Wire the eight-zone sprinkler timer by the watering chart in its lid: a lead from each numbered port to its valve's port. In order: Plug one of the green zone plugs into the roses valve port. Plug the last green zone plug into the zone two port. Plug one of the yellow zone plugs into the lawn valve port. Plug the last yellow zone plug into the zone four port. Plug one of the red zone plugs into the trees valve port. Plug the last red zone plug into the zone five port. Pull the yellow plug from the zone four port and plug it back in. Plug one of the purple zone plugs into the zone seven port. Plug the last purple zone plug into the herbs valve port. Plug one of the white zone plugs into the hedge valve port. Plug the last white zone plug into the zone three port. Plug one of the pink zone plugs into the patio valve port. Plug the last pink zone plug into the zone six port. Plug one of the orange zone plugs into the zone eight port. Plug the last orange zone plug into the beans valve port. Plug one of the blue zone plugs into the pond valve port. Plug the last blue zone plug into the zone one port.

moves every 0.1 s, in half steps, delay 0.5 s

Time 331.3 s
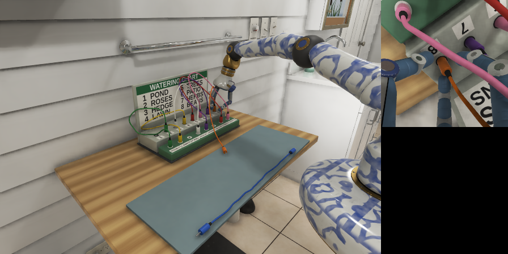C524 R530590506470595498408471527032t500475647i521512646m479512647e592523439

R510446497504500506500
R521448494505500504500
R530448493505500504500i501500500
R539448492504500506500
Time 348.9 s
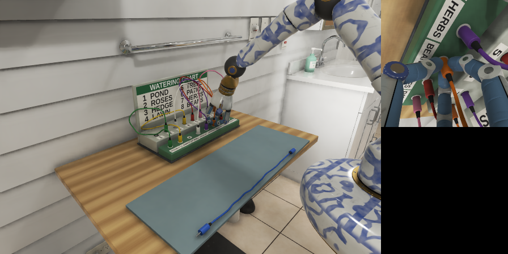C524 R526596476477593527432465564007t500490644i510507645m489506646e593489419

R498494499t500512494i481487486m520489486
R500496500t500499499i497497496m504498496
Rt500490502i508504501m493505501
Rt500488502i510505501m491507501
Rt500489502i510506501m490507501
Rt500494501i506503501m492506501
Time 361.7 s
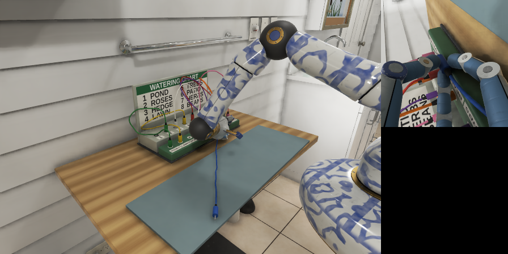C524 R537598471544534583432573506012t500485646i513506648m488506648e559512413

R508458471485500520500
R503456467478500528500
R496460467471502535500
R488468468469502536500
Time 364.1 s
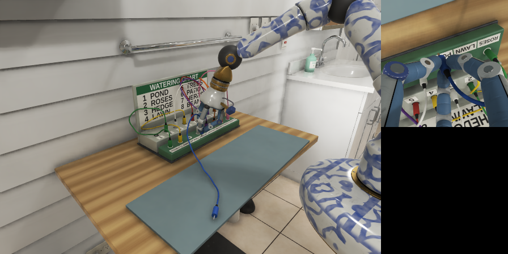C524 R511586442466594501406466497009t500487646i511505646m489505646e604492426

Rt500510494i489493493m512493493
hold
R496506505498500499500
R487512514496500499500
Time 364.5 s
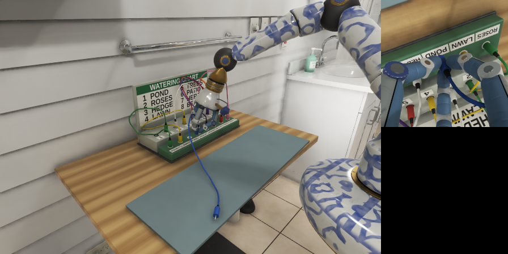C524 R507587444464593499407464498009t500487646i511505646m489505646e602496428

R480514523496500499500
R480510523
R480504521
R480500521
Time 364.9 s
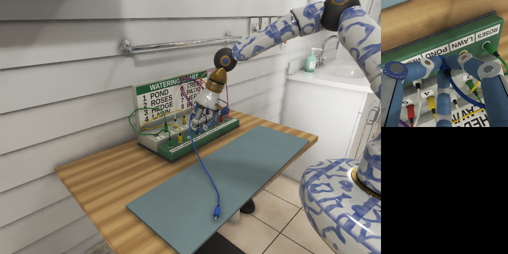C524 R507587444464593499407464498009t500487645i512505646m489505646e602496428

R484502516
R493506508t500509496i486494492m513494492
R499510502
R500510500e502510505
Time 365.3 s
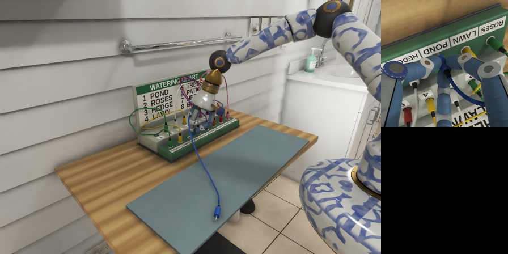C524 R504590448465594497406465499009t500487645i512505646m489505646e599501431

R500510500
hold
hold
hold
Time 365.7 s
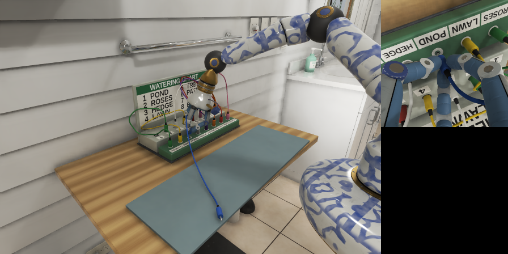C524 R501591451465594497406465499009t500487645i511505646m489505646e596504432

R500510500t500514493i480489487m520489487
R500518500t500520488i473485479m528485479
R500522500t500521487i472484478m528484478
R500522500t500520488
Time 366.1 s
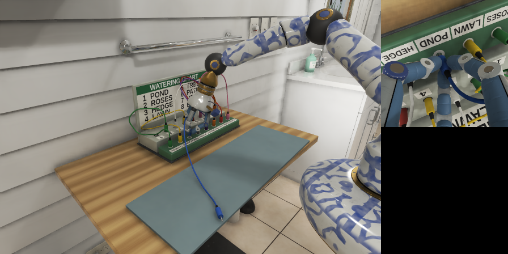C524 R501592451465594498406465499009t500487645i511506646m489506646e597505433

R500528500t500519489
R500532500t500518489
hold
hold
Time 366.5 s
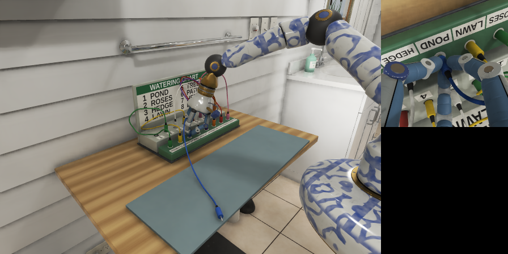C524 R501594451465594498406465499008t500489645i511506645m489506645e596506433

R498522499
hold
R498520499
R498508499
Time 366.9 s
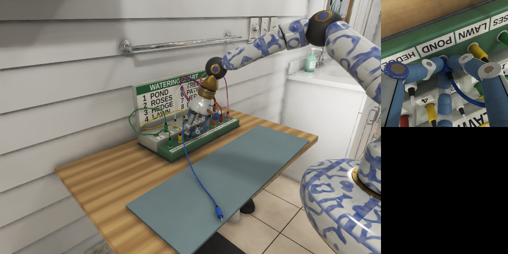C524 R501596451464593498407464499007t500490644i511506645m490507645e596507433

R498498499t500513492i478487485m522487485
R498496499t500505498i492496496m508495496
R498496499t500500499i500501500m500501500
Rt500500499i501501500m499501500
Rt500500499i501501499m499502499
Rt500499499i501502499m499502499
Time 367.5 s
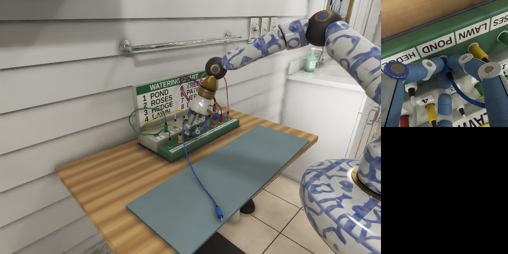C524 R501595451465594498406465499007t500490644i511506645m489506645e596507433

Rt500495500i505504500m495504500
Rt500491502i506504501m494504501
Rt500491502m494503501
Rt500495502
Ri502501500
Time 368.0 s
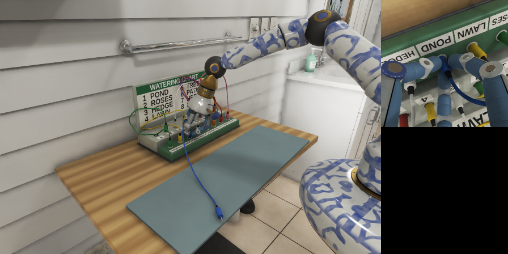C524 R501595451465594497406465499012t500487644i513507646m487507646e596506433

hold
hold
R500476500t500496500i503501500m498501500
R503452499
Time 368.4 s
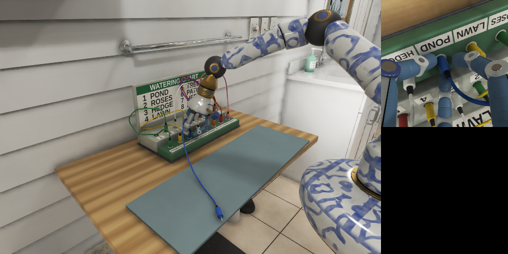C524 R501595451465594497406465499026t500479645i518510646m482511646e596506433

R510438495i502501500
R520436490t500499500
R542438476498502499500t500501500m499500500e544456481
R557444458493506496500t500502500i498499500m502498500e555450476
R552464433482518490500t500504500i496498500m504497500e539454473
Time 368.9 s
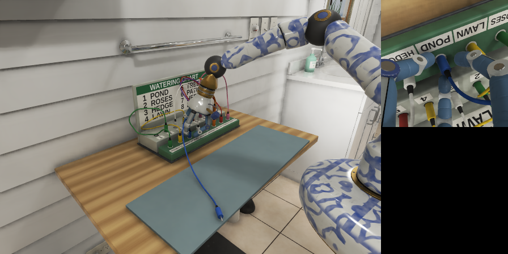C524 R501592451465594497406465499032t500476646i521512646m480512646e597504432

R535484415471532486500t500504500e512464472
R517502407467540480500t500504500i496498500m504498500e489478477
R509510406463542477500t500504500i496498500m503498500
R503514406464542475500t500501500i498499499m502499499
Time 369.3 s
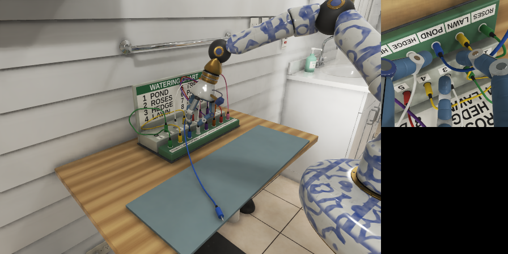C524 R505580448465594498406465500035t500474646i522512646m478513646e602497429

R503514406465542471500t500505498i493496497m507496497
R501512405468542470500t500500501i499500500m501500500
R502512408470544471500t500504499i494497498m506497498
R502514408471542469500t500508497i490495495m510494495
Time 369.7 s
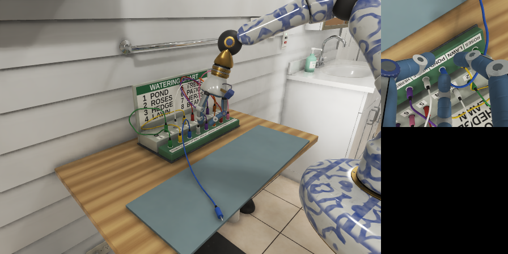C524 R514576432472595488406475523026t500479646i518510646m482510646e606489423

R503514406472542465500t500501499i500500501m500500501e460508493
R502514408474540464500t500497502i505503503m494503503e460510495
R502512408477540463500e458510492
R503516412478540461500
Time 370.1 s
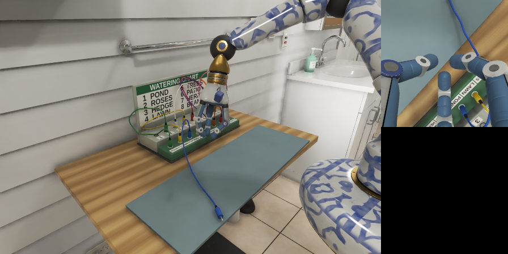C524 R514578412484595472416502554016t500482645i514508645m487508645e599487420

R501522418478538461500
R501540441480536459500
R501552466483532463500
R501538485489520477500
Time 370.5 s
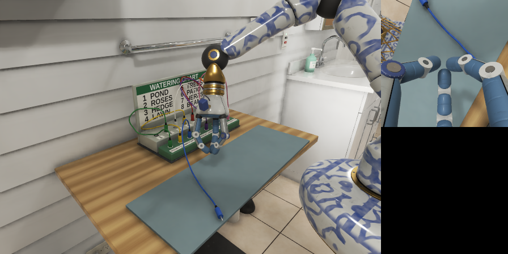C524 R515581392495590457440532574012t500484645i511507645m489506645e591488417

R501514496496508492500
R500500500
hold
hold
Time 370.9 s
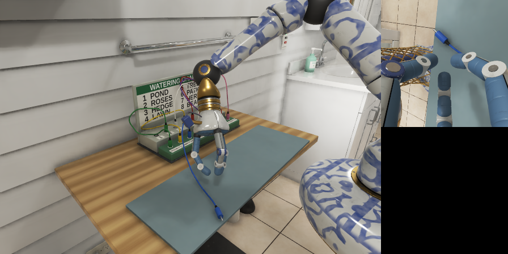C524 R516586375507582444475556579020t500482647i515509647m484509647e581492416

hold
hold
R499498502
hold
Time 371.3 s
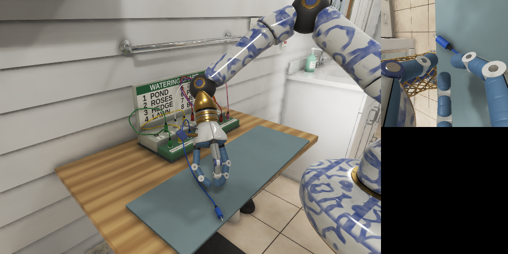C524 R516591373510579439488562578020t500482647i515509647m484509647e577497417

hold
hold
R501514477500494500500
R505530455500490500500
R505538442500486500500
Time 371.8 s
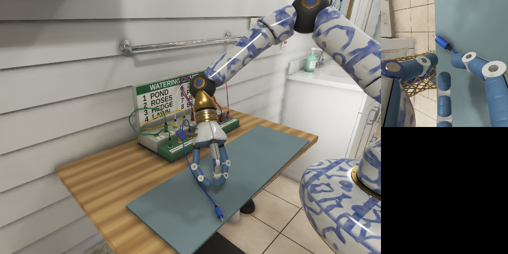C524 R516591373509579439488562578020t500482647i515509647m484509647e577496417

R505536447500488500500
R502532463500492500500
R500530481500496500500
R499520496
R500512500
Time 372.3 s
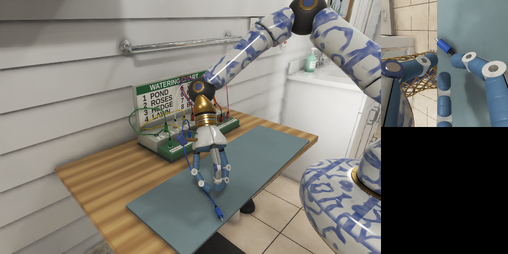C524 R516594369512579440485562577020t500482647i515509647m484509647e575498417

hold
hold
Rm500501500
hold
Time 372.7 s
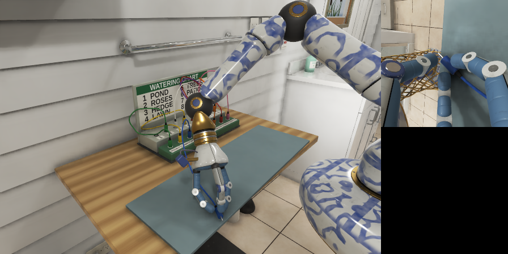C524 R517601361516579440480562576020t500482647i515509647m484509647e569502415

Rm500502500
Rt500504499i498500500m502500500
Rt500506499i496498500m504499500
Rt500506500
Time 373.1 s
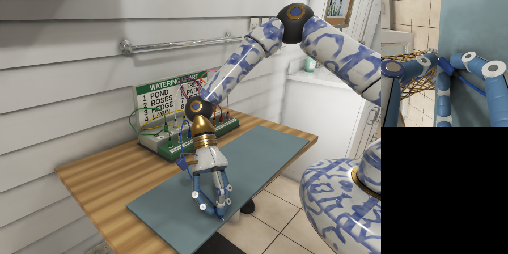C524 R517603361516579440480562576019t500482647i515508646m484508646e568503415

Rt500504500i496498500m504499500
Rt500504500i501501500m500501500
Rt500505500
Rt500501500i498500499m502500499
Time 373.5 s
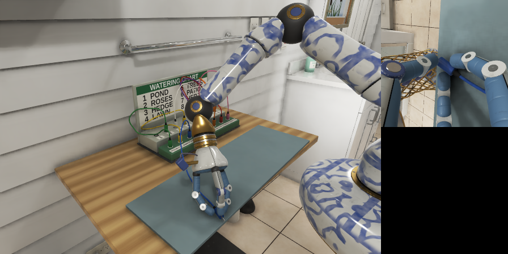C524 R517603361516579440480562576018t500484647i515508646m485508646e568503415

Rt500502498i492497497m507497497
R502496501t500503498i492496497m508496497e504502506
R502468501t500503498
R500440506502502501500i494498498
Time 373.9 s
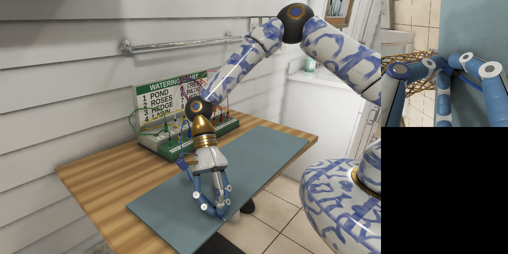C524 R517603361516579440480562576012t500489647i514507647m486507647e568503415

R499432529506510506500
R498444556510520514500i493498497
R498466582513530519500
R496486592514536522500
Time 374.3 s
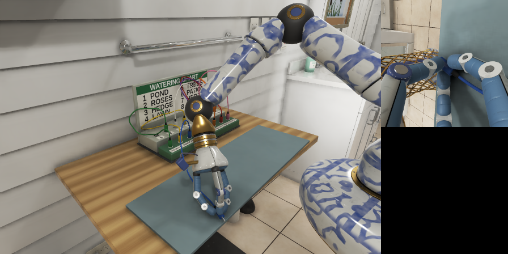C524 R517602361516579440480562576009t500491646i512506646m487506646e568503415

R497498596511536523500m506499498e573476514
R497498596511536525500e573486521
R495498595508538526500e571492522
R495498595505538527500m507499497
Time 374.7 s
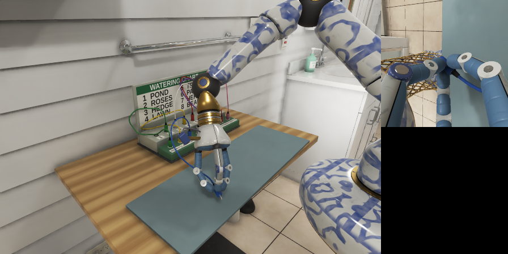C524 R516589369504583444484556581007t500492645i512505646m487505646e577493414

R495500595503536528500i494499497
R495500595500536530500
R494500597498536531500
R495498595497534533500
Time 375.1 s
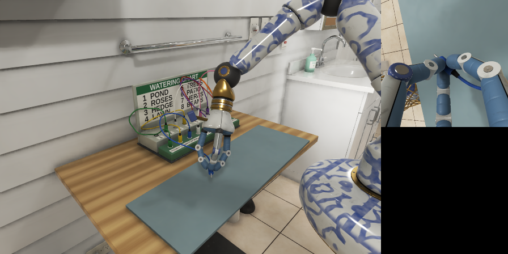C524 R514588389476585453497548588007t500492645i512505646m487506647e593487417

R495498595495534532500
R494502593493532532500
R487518580493524527500i493500498
R484530560495516520500
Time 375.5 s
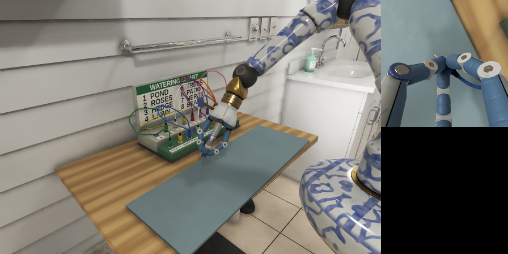C524 R512588410448578464511548587007t500492645i512505646m487506646e607489423

R488526534i494499498m506498497
hold
hold
hold
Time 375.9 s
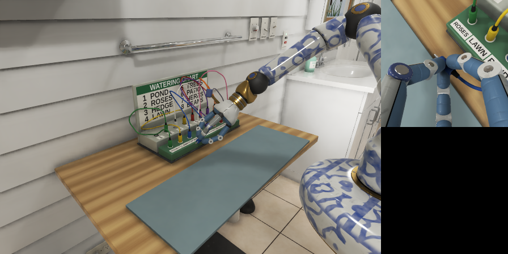C524 R511588430426562476519555582007t500492645i512505646m487506646e623502433

hold
hold
R495512509492508506500
R490524518488514511500
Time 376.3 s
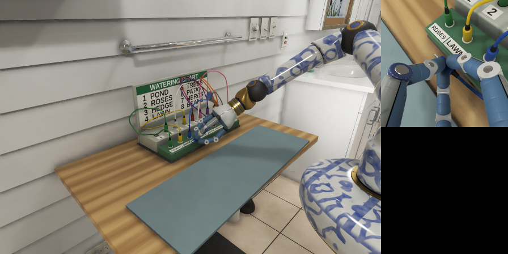C524 R509592436421558478520557580007t500492645i512505646m487505646e626514439

R490522516490512509500
R494512506
R497508503
R497506503
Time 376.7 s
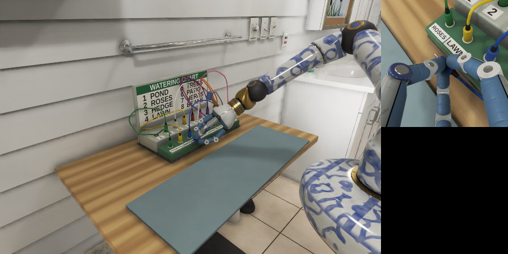C524 R509592436421557479520557580007t500492645i512505646m487505646e626513439

hold
R499502502498498499500i495499498m505500498
R499504504494490504500i498500500m502500500
R496506505490480509500t500499500i500501500m500501500
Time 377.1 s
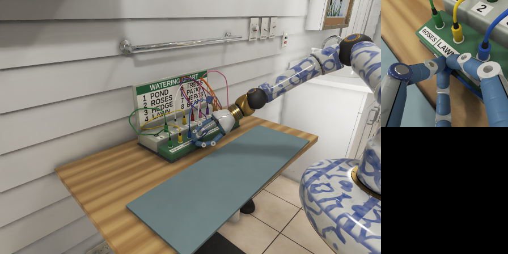C524 R507596439417552481522563575007t500492645i512505646m487505646e629523442

R496506507489476515500t500499500i501501500m499501500
R495508509489474515500t500498500i502502500m498502500
R496508507488474517500m499502500e495576509
R496506505488478517500
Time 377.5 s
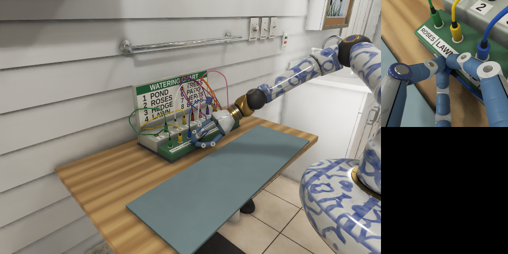C524 R506597439417552479521563574007t500492645i512504646m487504646e628523442

R497504503492486512500
R497502501m501500500
Rt500501499
Ri500501500
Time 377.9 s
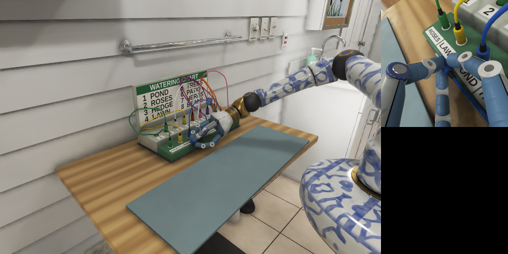C524 R506598440418541461502570571011t500489645i514505646m485505646e628534444

hold
Rt500502499
Rt500497501i500503500m503501500
Rm505500500
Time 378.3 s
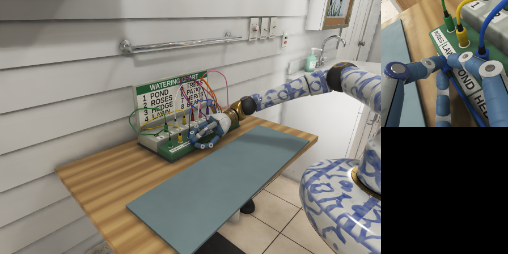C524 R506598440419534453491573567012t500488646i514505646m485506646e627544445

Rt500498501i499502500m501502500
Rt500503499i494499498m506498497
Rt500508497i489496495m511495494
Rt500510495i487494493m514493492
R501498498t500505498i491497496m509496495
R506488494
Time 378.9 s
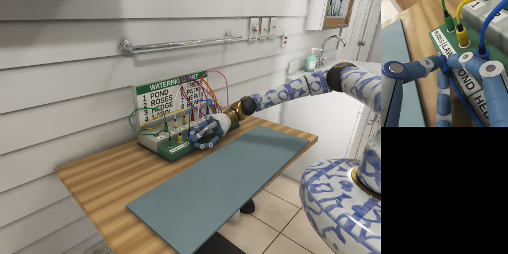C524 R506598440419534453491573568013t500486646i513505646m487507647e627544445

R512474489501500498500
R512450483510500495500
R508428477522500491500
R503408473534500486500
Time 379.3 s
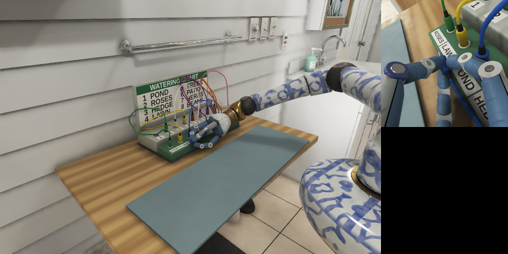C524 R506598440419534453491573567009t500489645i512505645m488506646e627544445

R499398472544500483500i490497495m510496495
R497394472547498480500i491497496m509496496
R495394473548498478500
R495394473548498478500m510496495e460344387
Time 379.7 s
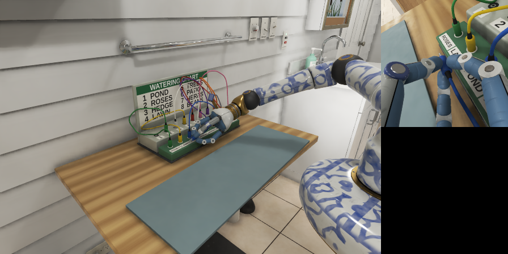C524 R507591438419538455493570571010t500488645i512505645m487506646e629538444

R494394475548496478500e460364376
R491398478546496476500e454386370
R483404482544494475500i490497495
R473418493544494475500t500506497i489496494m511495494
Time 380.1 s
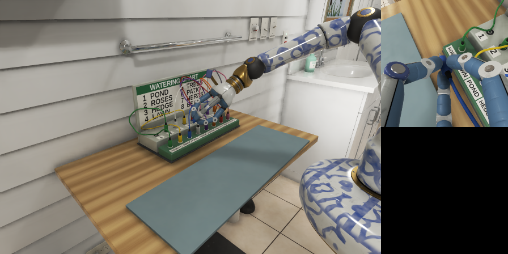C524 R507568432427562472501542591010t500488645i512505645m487506646e625496429

R459432507544494475500t500505497i490497495m510496495
R444448523545494473500
R431462536545494473500t500506497i489497495m511496494
R419480546543494472500i488496494m513495494
